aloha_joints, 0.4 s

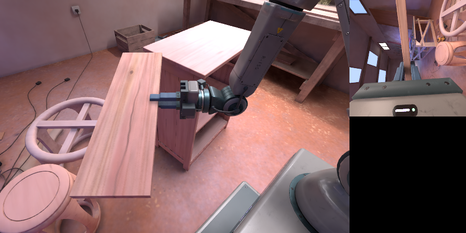R joints 23 39 20 140 123 77 -99, 515 150 822, 64 77 -2, 4 -6 -100, 16. Torso joints 344. Camera 201 346 1135, 53 -46 -72, -64 -77 2
[0.396, 0.683, 0.351, 2.446, 2.146, 1.345, -1.726, 0.14, 0.344]

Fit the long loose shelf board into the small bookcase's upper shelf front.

[0.591, 0.533, 0.238, 2.525, 1.934, 1.423, -1.615, 0.00, 0.344]
